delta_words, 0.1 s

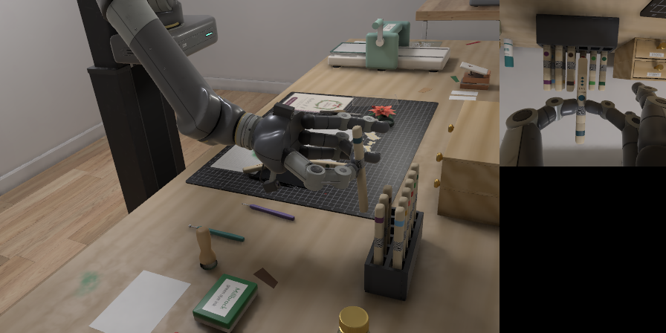R 132 360 635, 87 22 -43, 45 -1 89, 9, tips 0 -19 158, 30 95 176, 0 13 161, -30 94 176. Camera 522, -5 47 88, 99 11 0

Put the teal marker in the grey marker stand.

R right 11 down 8 near 6 tipaway 0 close 9t500504498i500501500m500494497r500500500
